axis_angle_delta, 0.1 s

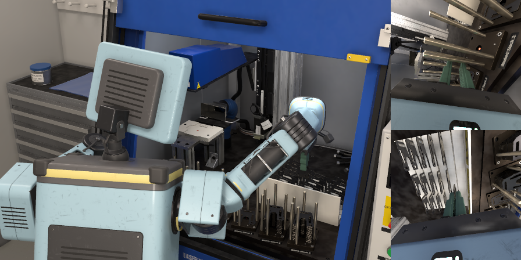R 562 -507 170, 3 1 -100, -96 30 -2, 2. L 448 -175 99, 86 -41 -30, -31 4 -95, 19. Base. Camera -1190 -467 1083, 90 17 -41, 18 -98 -2

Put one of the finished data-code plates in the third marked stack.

right position: 2.0 5.0 2.5; rotation: 0.41 -0.33 0.85 13.5; gripper: 0.0
left position: 0.0 0.1 6.0; rotation: 0.09 0.82 0.57 0.1
base: 0.0 0.0 0.0
